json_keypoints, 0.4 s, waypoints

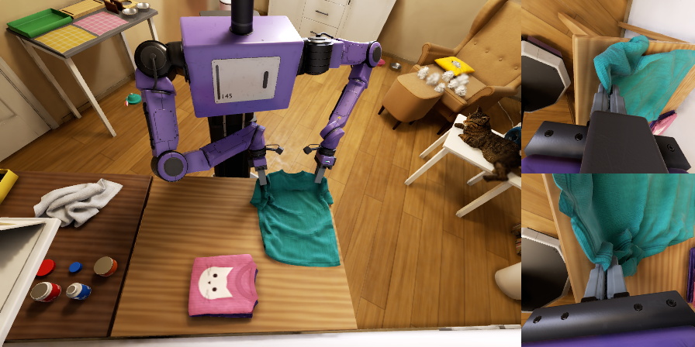R 256 62 53, 51 10 -85, 86 -16 49, 7. L 293 300 54, 44 -20 -87, 85 -22 48, 6. Base. Camera 743 -157 883, -52 22 -82, 25 96 10
{"right": {"points": [194.4, 49.8, 155.8, 244.1, 64.5, 46.8, 267.1, 60.2, 60.0]}, "left": {"points": [240.6, 324.4, 159.2, 304.6, 297.1, 60.5, 282.1, 302.9, 47.9]}, "base": [0.0, 0.0, 0.000]}

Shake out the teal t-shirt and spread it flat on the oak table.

{"right": {"points": [154.2, 56.2, 118.8, 207.0, 68.0, 10.8, 229.7, 64.4, 24.9]}, "left": {"points": [200.4, 329.0, 121.2, 267.5, 301.2, 24.8, 246.2, 306.2, 11.9]}, "base": [-0.1, 0.0, 0.000]}
